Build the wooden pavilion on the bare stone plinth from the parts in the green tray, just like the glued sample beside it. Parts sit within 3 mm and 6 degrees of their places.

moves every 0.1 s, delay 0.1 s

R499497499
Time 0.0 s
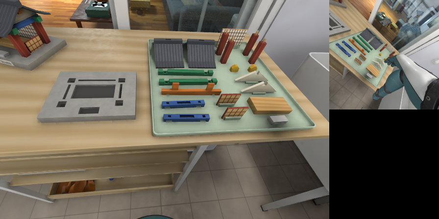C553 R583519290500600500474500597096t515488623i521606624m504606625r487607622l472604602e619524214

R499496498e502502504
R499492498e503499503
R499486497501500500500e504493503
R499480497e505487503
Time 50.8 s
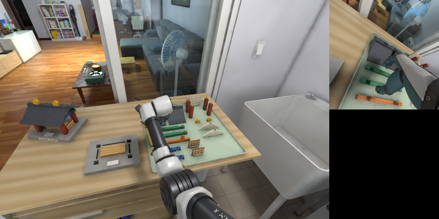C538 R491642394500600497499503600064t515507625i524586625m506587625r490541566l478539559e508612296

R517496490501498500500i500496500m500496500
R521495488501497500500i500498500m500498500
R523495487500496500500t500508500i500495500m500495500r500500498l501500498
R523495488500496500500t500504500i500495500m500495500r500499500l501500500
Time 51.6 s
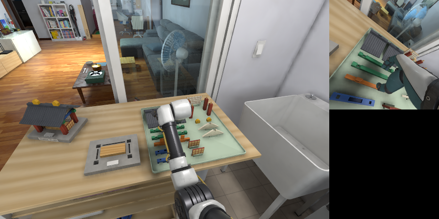C538 R509639386500600499490501599046t515516625i524577625m506578625r490540566l479539559e521623290

R523496487500497500500t500504500i500496500m500495500
R523495488500497500500t500504500i500495500m500495500
R523495488500496500500t500504500i500496500m500495500
R523495487501496500500t500505500i500495500m500495500
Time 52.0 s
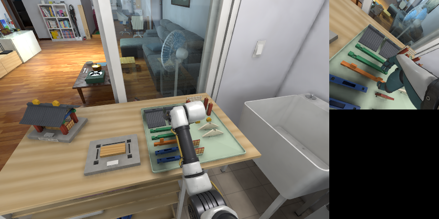C538 R518638381500600499485501599037t515520625i524572625m506572625r490540566l479539560e528626288

R523495488501497500500t500505500i500496500m500496500
R522496488500497500500t500505500i500495500m500495500
R522502488500497500500t500505500i500496500m500496500
R519508489500497500500t500504499i500498500m500498500r500500499
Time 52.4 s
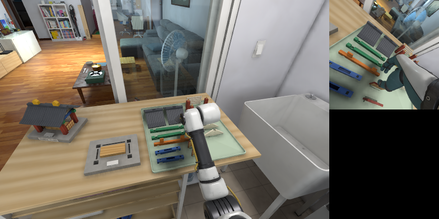C538 R528637377500600500480500598026t515526625i524567625m506567625r490540566l479539560e539629285

R512511493500498500500t500509498i500496499m500496499r500500497l500501498
R504510497t500503499i500499500m500499500r500500499l500501500
R500507498t500506499i500497499m500497499r500500499l500500499
Rt499497501i500501501m500501501r500500502l500500501
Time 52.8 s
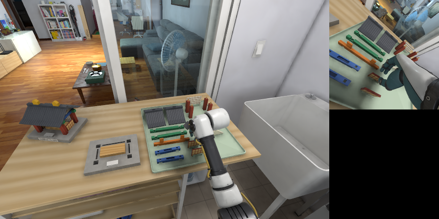C538 R533642374500600500477500597015t516533623i524563625m506563625r490540565l479540559e547631281

Rl500499501
hold
Rm500501500
Rt500499500
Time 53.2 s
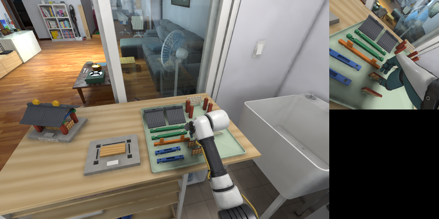C538 R533643374500600500477500597019t515530624i524564626m506564625r490540566l478539560e548631280

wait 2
R499504500t500501500i500499500m500499500
R500511500
R500515500t501505499i500496499m500497499r500500499l501500499
R500513499t500504500i500494500m500495500r499500500l501500500
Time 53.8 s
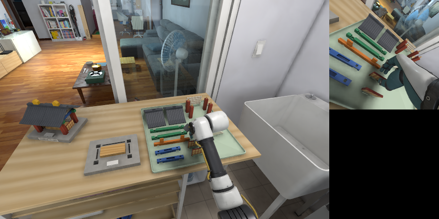C538 R534645374500600500477500597018t515530624i524563626m506563625r490540566l478539560e548631280

R499508499t500504500i500494500m500495500
R499503499i500495500m500496500
Rt500503500i500494499m500495500
Rt500504500i500494500m500495500r501500500
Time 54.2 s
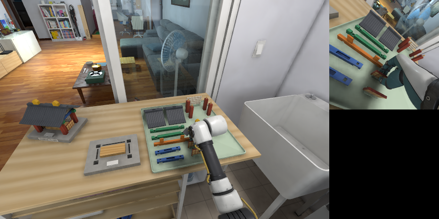C538 R534650374500600500477500597008t515535624i524557626m506558625r490540566l479539560e547632278

Ri500495500m500495500
Rt500499500i500501500m500495500
Rt501507498i499496498m500497499r500500499l500500499
R499498498500499500500t502516494i498493496m499495496r500500497l500500498
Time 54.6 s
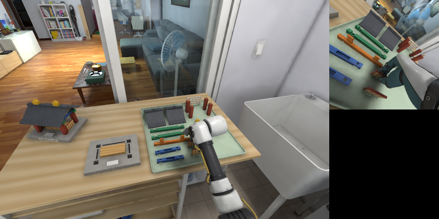C538 R534650374500600500477500597003t515535625i524553626m506554626r490540566l479539560e548632278

Rt502522492i497490496m499494495l501500497
Rm499493495r500500497
R499497499i497490496m500492496r500500497l501501497
R500492499t502518493i498489496
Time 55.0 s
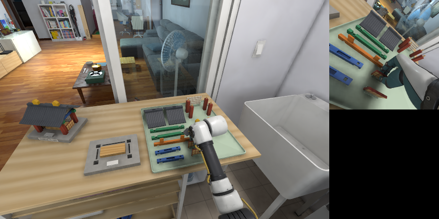C538 R534650374500600500477500597001t515538624i523553625m506554625r491540563l479539557e548632278

R499485499r500500497l500500498
R494475497501497500500r500500497l500500498
R488469494500494500500
R479476490500488499500r499501497l500501498
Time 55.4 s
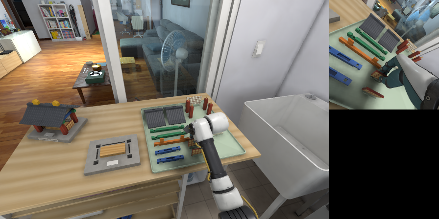C538 R532643373500600500474500596001t515538624i524553626m507554625r491540560l479539554e547631281

R470488488500484499500
R466496487500482499500
R466497488501481499500r500501498l500501499
R466497489501481499500
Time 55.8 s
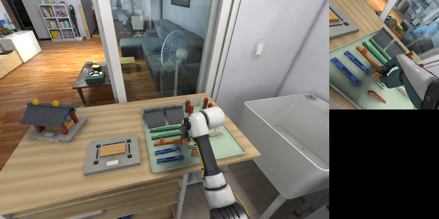C538 R520638369502600501452500588001t515538624i524553626m507554625r490541558l479540552e538631281

R466497490500481500500
R466498491500481500500
R466498492501481499500m498491496r500502499l500501499
R466497493501482499500
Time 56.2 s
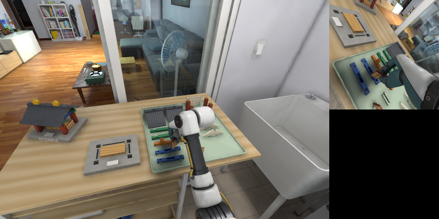C538 R506638365502600502429500571001t515538624i524553626m507554625r490542556l478541551e528630282

R466497494501482500500
R466497495501481500500
R466498496501481500500
R466497498501482500500
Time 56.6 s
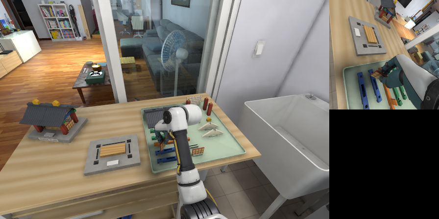C538 R492637364502600504413500549001t515537624i524553626m505554625r490543555l478542551e518626284

R466498498501482499500
R466497499501481499500
R466497500501481500500
R465497502501481500500
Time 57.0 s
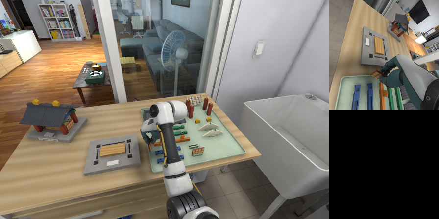C538 R477637364502600506403500523001t515537624i524553626m505554625r490543555l478542551e509620288

R466498502501482500500
R466497503501482501500
R466498504501482501500
R468503505501483500500
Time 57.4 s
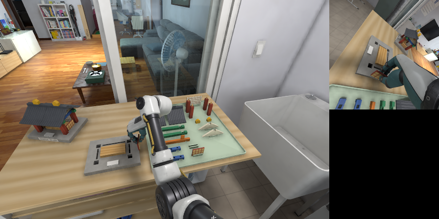C538 R463637365500600507400500495001t515537624i524553626m505554625r490543555l478542551e502610294

R472509505501485500500
R482512502501490500500
R492512500
R499507499
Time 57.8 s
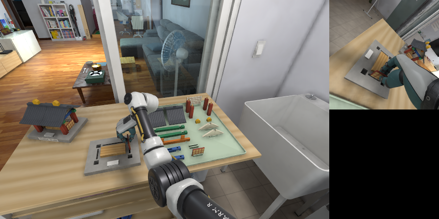C538 R453641367499600508403500477001t515537624i524553626m505554625r490543555l478542551e499603298

hold
hold
hold
hold
hold
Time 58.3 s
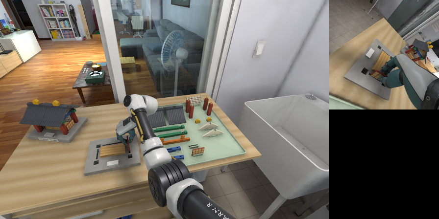C538 R453643367498600508403500477001t515537624i524553626m505554625r490543555l478542551e499603298

hold
R499499499499501501500
R499500499498502503500
R500501499498502503500
R500502498
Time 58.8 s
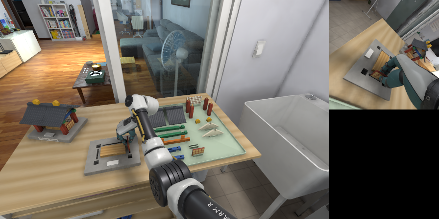C538 R453643367496600506402497479001t515537624i524553626m505554625r490543555l478542551e500603298

R499503499
R499504499
R500503498500500500500
R501500496
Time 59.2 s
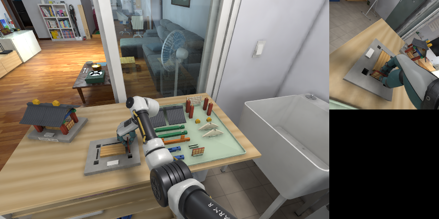C538 R453645367495600505402496479001t515537624i524553626m505554625r490543555l478542551e501604298

R500499496499500500500
R499499497498500500500
R499500499497500499500
R499500501496500499500
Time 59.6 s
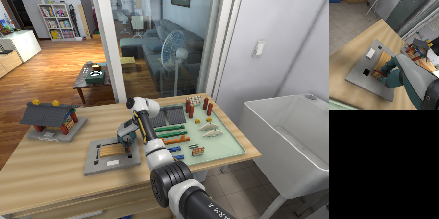C538 R453646366496600503402496480001t515538624i524553626m505554625r490543555l478542551e501604298

R499500501496500499500
R499501501496500499500
R499501501
R499502500
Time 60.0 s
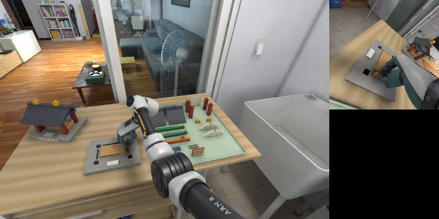C538 R453647367497600497402496480001t515538624i524553626m505554625r490543555l478542551e501600301

R499504498
R499503498
hold
hold
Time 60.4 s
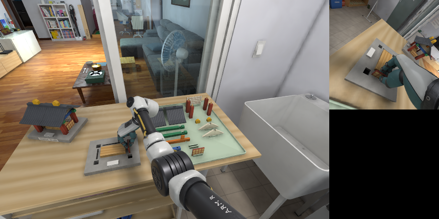C538 R453648367497600497402496480001t515538624i524553626m505554625r490543555l478542551e501599302

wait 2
Rt502513496i498492497m500494497
R500498499t500504499i499498499m500498499
Rt500499500i500501500m500501500
R500497499t500497500i500504500m500504500
R499492498t500495500i500507500m500506500
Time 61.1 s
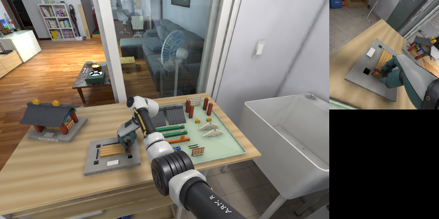C538 R453648367497600497402496480004t515535624i524555626m506555625r490543555l478542551e501599302

R500484498t500494500i501510500m500507500r500499502l500499501
R506473498500504500500t500497500i500506500r500498506l501498505
R515469498500508500500r500498505l500498504
R526477497500513500500m501501500r500498507l501498506
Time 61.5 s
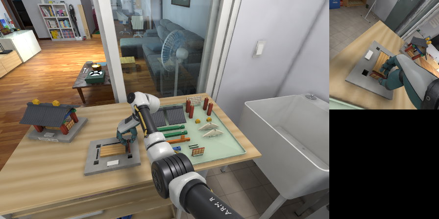C538 R455640367497600497401496484016t514531624i524563626m506562625r490542559l478540553e502600301

R534490496500518499500
R537498496500520499500r500499505l501499504
R537498496500520499500r500500502
R537498496500520499500r500500502
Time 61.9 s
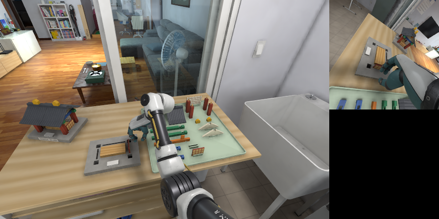C538 R469637366497600499400497509016t515531624i524562626m507562625r490540565l479539558e507612295

R537499496500520499500
R536499497500519499500
R537498497500520499500
R537498496500520499500
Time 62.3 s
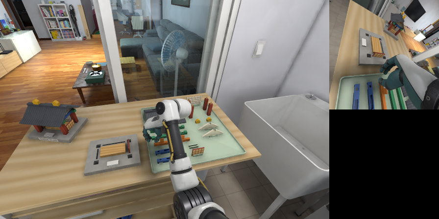C538 R485636365497600500408497538016t515531624i524562626m507562625r490540566l479539559e516622289

R536498496500519499500
R537498497500520499500
R537499497500520499500t500499500i500501500m500501500
R536499496500520499500
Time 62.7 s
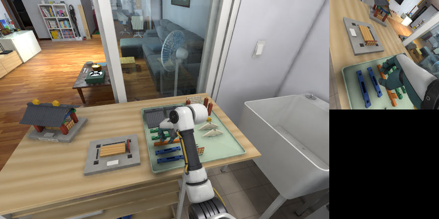C538 R501636364498600501423498564016t515531624i524562626m507562625r490540566l479539559e527628284

R537498496500520499500
R537498497500520499500
R537498497500519500500
R537498496500519500500
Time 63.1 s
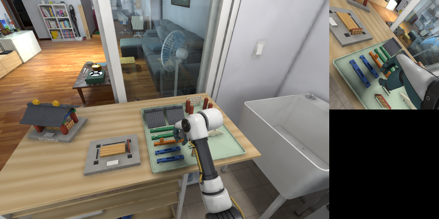C538 R517636363499600501445499584018t514530624i524563626m507563625r490540566l479539559e539632279

R536499496499520499500
R534504496499519499500
R531509497500517499500
R520512498500511499500
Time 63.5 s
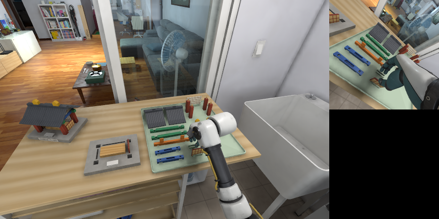C538 R534638362499600500473500596018t514530624i524563626m507563625r490540566l479539559e555633273

R508513498
R500508499
R499502499500500500500
hold
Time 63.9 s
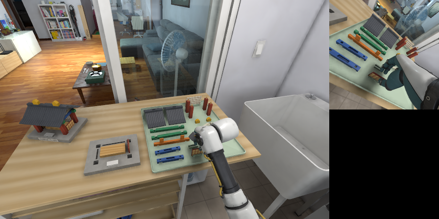C538 R536642362500600500477500597018t514530624i524563626m507563625r490540566l479539559e556634271

hold
hold
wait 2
R498505500t501501500i500499500m500499500
R498512500
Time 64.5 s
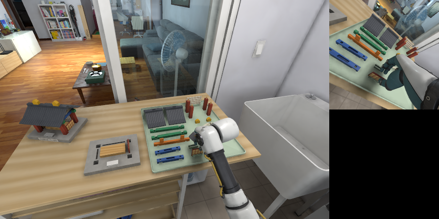C538 R537642362500600500477500597018t514530624i524563626m507563625r490540566l479539559e556634271

R499515499t501506499i499496499m500497499r500500499
R500513499t500504500i500494500m500495500r499500500
R499508499t500504500m500495500
R499503499t500503500i500496500m500496500
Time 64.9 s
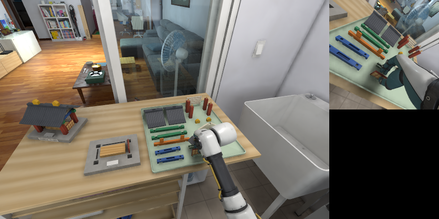C538 R536648362500600500477500597011t515534624i523560625m507561625r490540566l479539559e555635268

R499500499t500503500i500494500m500495500
Rt500504500i500494500m500495500
Ri500494500m500495500
Rt500503499i499497499m500499499
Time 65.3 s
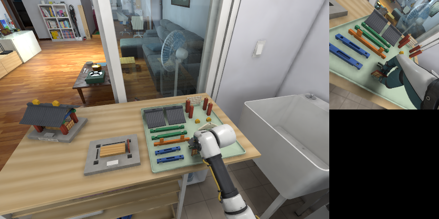C538 R536650362500600500477500597003t515536625i524554626m507555626r490540566l479539559e555635268

Rt501511496i498495497m499496497r500500498l500501499
Rt502519493i497492496m499493496r500500497l501500497
Rt502520492i498490496m499492496
Ri498489496m499491496r500500497l501501497
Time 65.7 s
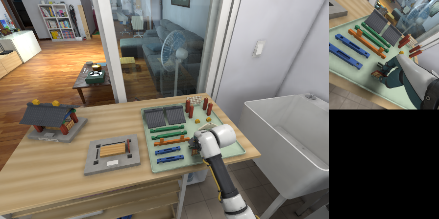C538 R536650362500600500477500597001t515538624i523554626m506554625r490540564l479539558e555635268

R499496499r500500497l501500497
R499492499
R499484499r500500497l500500498
R499475499
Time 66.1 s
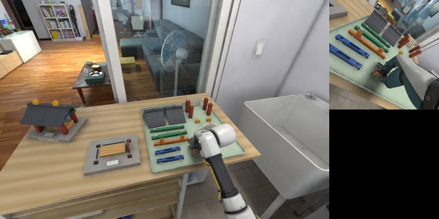C538 R536648362500600500477500597001t515538624i524553626m506554625r490540561l479539554e555635269

R499469499r500501497l500501498
R500467499
R500472499
R499480499r500501498l500501499
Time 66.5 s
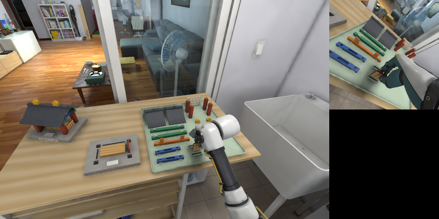C538 R536637362500600500477500597001t515538624i524553626m506554625r490540558l479540553e556633274

R499488499
hold
hold
Rr500502499l500501499
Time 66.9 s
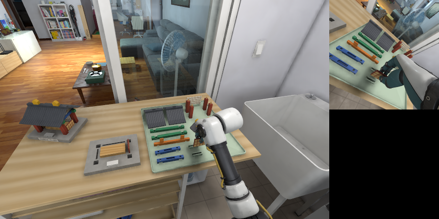C538 R536632362500600500477500597001t515538624i524553626m506554625r490541557l478541552e556631276

hold
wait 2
B500497506
B500491518
B499485531
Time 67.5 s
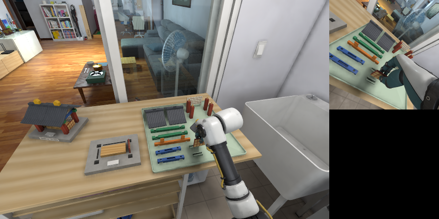C538 R537632362500600500477500597001t515538624i524553626m506554625r490543556l478542551e557631276

B499479542
B499474552
B499470561
B499467568
